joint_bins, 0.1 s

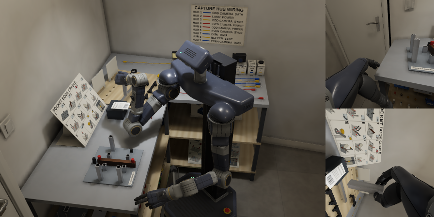R joints 6 60 -1 130 -84 -114 -74, 253 -432 310, -48 -69 -55, 77 -63 12, 15, tips 15 31 124, 23 61 125, 6 61 125, -10 43 56, -22 42 51. L joints 52 17 -36 105 56 -74 -8, 501 174 38, 15 -57 -80, -95 15 -28, 96, tips 15 12 123, 23 -106 124, 6 -106 125, -10 -40 66, -21 -39 60. Torso joints 477. Base. Camera 925 1011 1260, -44 -67 -60, -82 57 -5

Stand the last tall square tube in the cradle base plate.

106 127 130 120 111 131 139 1 128 128 128 128 128 128 128 128 128 128 128 128 128 128 128 128 128 128 128 128 128 128 255 128 128 128 128 128 128 128 128 128 128 128 128 128 128 128 128 128 128 128
